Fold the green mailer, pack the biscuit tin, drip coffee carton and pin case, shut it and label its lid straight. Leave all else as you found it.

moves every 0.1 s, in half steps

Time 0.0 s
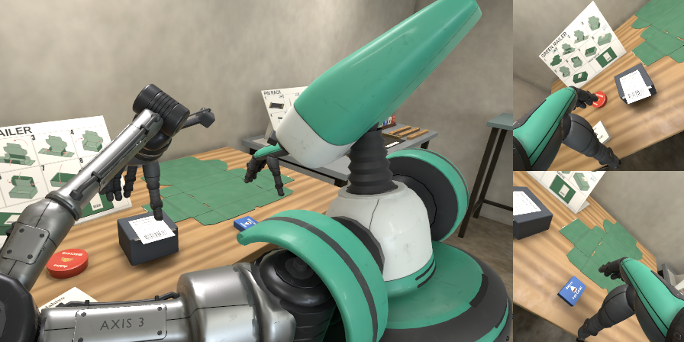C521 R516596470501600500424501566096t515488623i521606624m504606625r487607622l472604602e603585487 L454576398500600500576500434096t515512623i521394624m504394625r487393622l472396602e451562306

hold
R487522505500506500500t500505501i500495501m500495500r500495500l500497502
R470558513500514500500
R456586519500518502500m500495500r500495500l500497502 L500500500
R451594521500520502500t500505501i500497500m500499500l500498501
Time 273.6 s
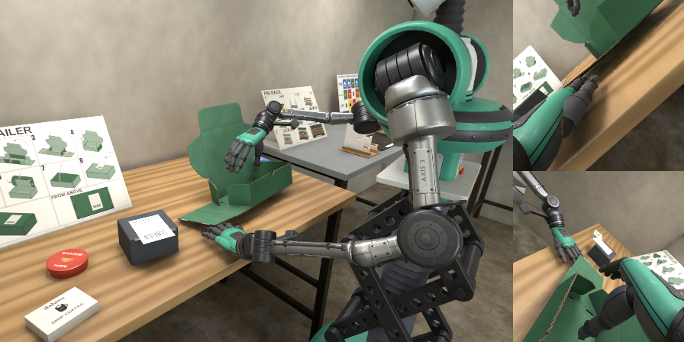C521 R504600507485596478445473421096t515488623i521605624m504606625r487606622l471605602e603559549 L496643450480593531552537423030t555396574i527357596m504345601r483355597l460377585e584575379

R455514433 Li500500501m500501501
R470534459
R488554485500502502500 Li500501501
R498566500
R500564500
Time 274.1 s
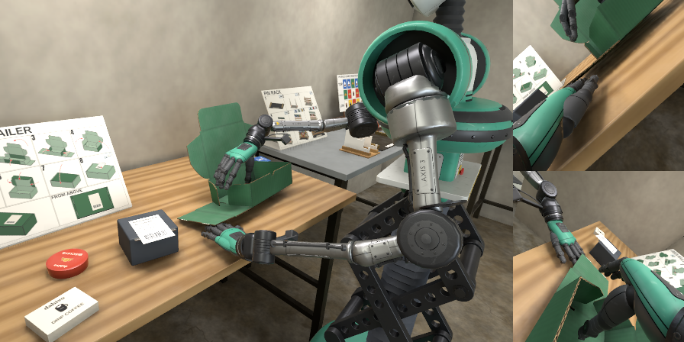C521 R497612497485596477445473421096t515488623i521605624m504606625r487606622l471605602e597560540 L496643450480593531552537423030t555396574i527357597m504346602r483355597l460377585e584575379

R504556504
R505548509
R508536515
R510528517
R508526515
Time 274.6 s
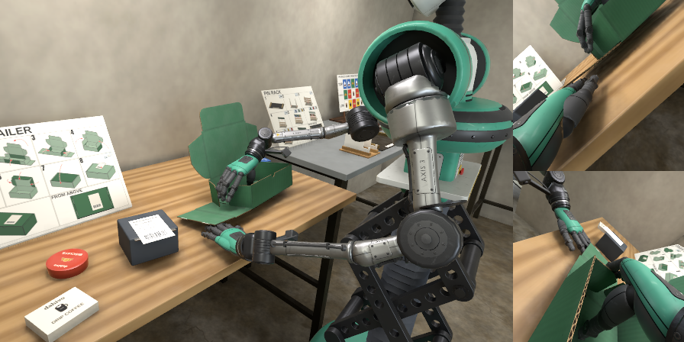C521 R499622500485596477445473421096t515488623i521605624m504606625r487606622l471605602e597563537 L496643450480593531552537423030t555396574i527357597m504346602r483355597l460377585e584575379

R505528507
R500530502
R500530502l500498501
R500522502
Rl499496503
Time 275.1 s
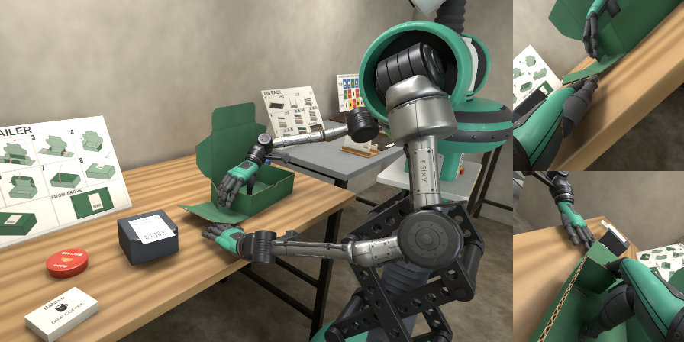C521 R499627500484596478446473421096t514487623i521605624m504606625r487606622l473607600e596563535 L496643450480593531552537423029t555396574i526358599m504346602r483355597l460377585e584575379

Rt502501501l498496503
Li501498497
Ri500499500m500493500r500495500
Ri501495501m500481501r500486502l497487507 Li501497496
Ri501481504m500481501r499481503l497485508
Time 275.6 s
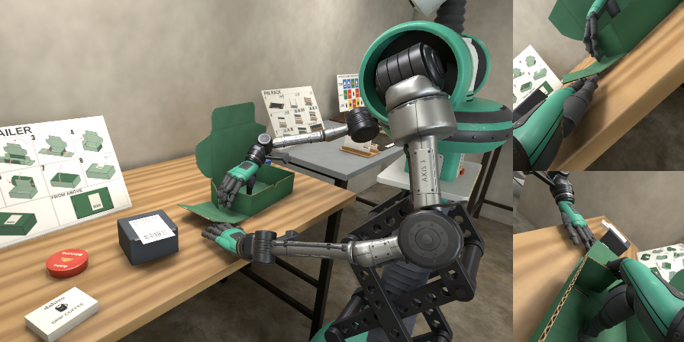C521 R499627500484596478446473420096t514487623i521602625m504595626r488598623l474601604e596563535 L496643450480593531552537423029t555396574i526358598m504346602r483355597l460377585e584575379

Ri503481503m499486502r496481502 Li501497496
Ri503481502m500482497r497481500l497496502
Rt502498499i503481500m500482496r499481498l498501500
Rt501496499i502481499m501482496r501482497l500501500 Li501499498
Rt501495498i500481498m501486498r502482496l500498501 Li501499499
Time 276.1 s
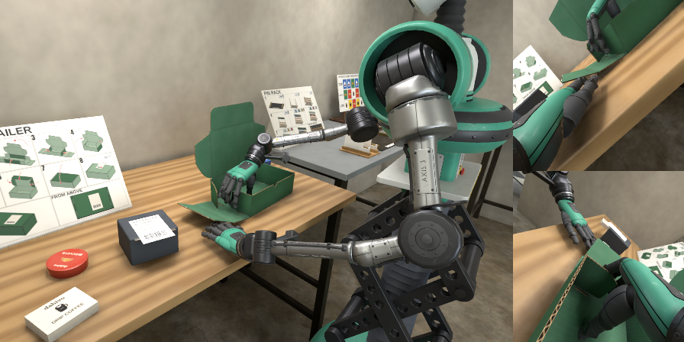C521 R499627500485597479445474420066t514488623i525570627m504568623r486568622l472592608e596563535 L496643450480593531552537423029t555396574i527358597m504346602r483355597l460377585e584575379

Rt500493498i497482496m501488498r502483494
Rt500492497i495483495m500487497r502484493
hold
Ri498485493m500488496r502489495l500499500 Li501498498
Ri499487493m501489496l500495501
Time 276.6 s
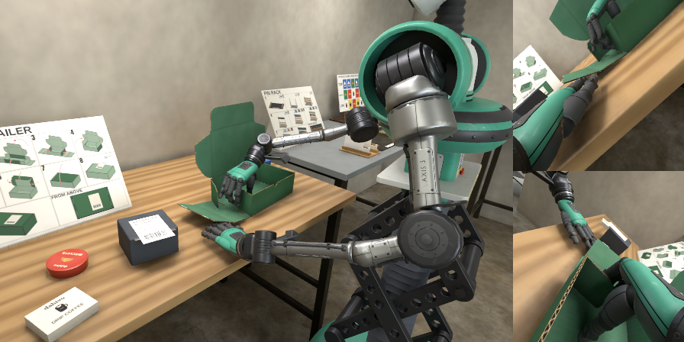C521 R499627500485597479445474421053t514483621i521550622m504553620r488549615l471589609e596563535 L496643450480593531552537423030t555396574i527357597m504346602r483355597l460377585e584575379

Rl500494502 Li500498498
Ri499493495
hold
Ri500500499
Ri501505502 Li499499499
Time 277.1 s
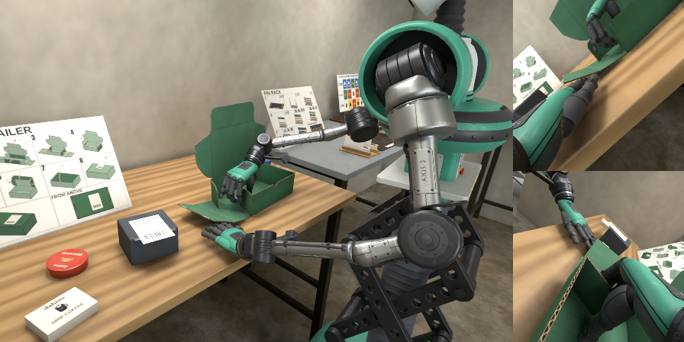C521 R499627500485597479445474421044t514482621i520538614m505544616r489544613l471582611e596563535 L496643450480593531552537423030t555396574i528356596m504346602r483355597l460377585e584575379

Ri501508505
R506510503498496502500i500504503
R508510501498488502500
R508510501496486502500i499498499
Ri500497499 Li500499498
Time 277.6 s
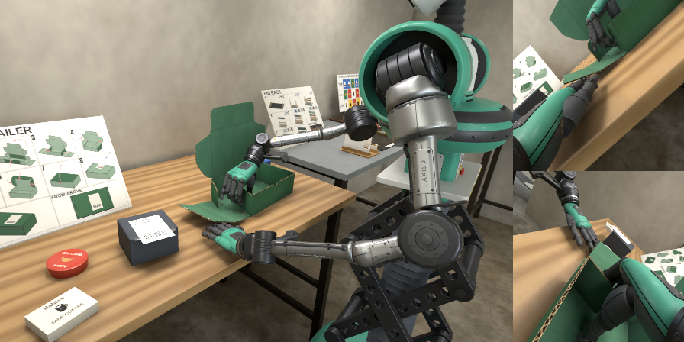C521 R500627500486596477451474417047t515482621i520544618m505544616r489544613l471582611e594562534 L496643450480593531552537423030t555396574i527356596m504346602r483355597l460377585e584575379

R506510503i500496498
Li500499499
hold
hold
Ri499501500 Li500499498
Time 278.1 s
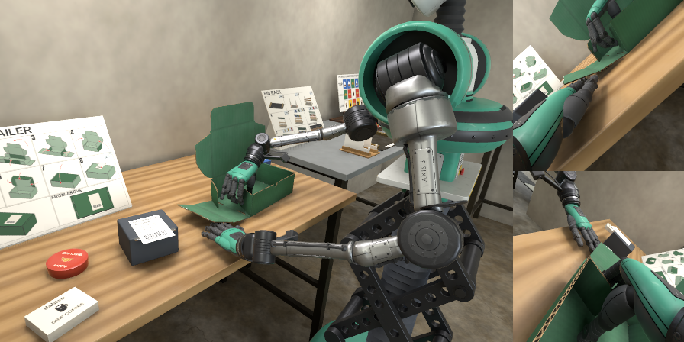C521 R500627500486596477451474417046t514482621i520541617m505544616r489544613l471582611e594562533 L496643450480593531552537423030t555396574i527356597m504346602r483355597l460377585e584575379

Ri499503501 Li500498497
Rt500501500i501517508m499515508r499516508l502513496 Li500498497
Rt500501500i502515506m500513506l502512496 Li500498498
Rt500500501i502517506m500515507r500516507 Li500499499
Ri502518504m500518506r500518505l499508497
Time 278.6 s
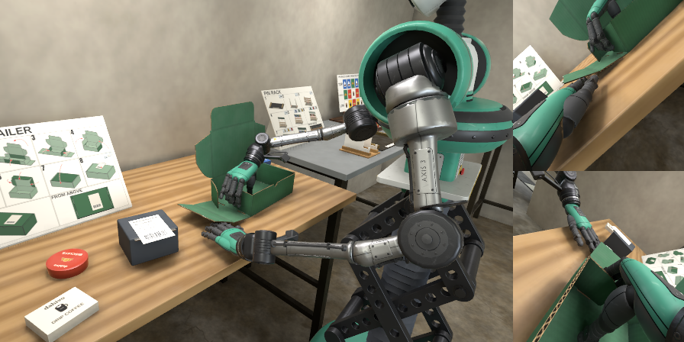C521 R500627500486597478451474417060t514482621i521558624m505557623r489559620l473593608e594562534 L496643450480593531552537423030t555396574i527356596m504346602r483355597l460377585e584575379

Ri502518504m500518506r500518504l498508497 Li500499499
R502510500i502518502m500518504r500518503l498507497 Li500499499
Rt500499500i502519501m500519503r499519501l498508496 Li500499498
Ri502519499m500519501r499519500l498509495 Li501498497
Ri502519498m499519500r499519499l498508495 Li501498497
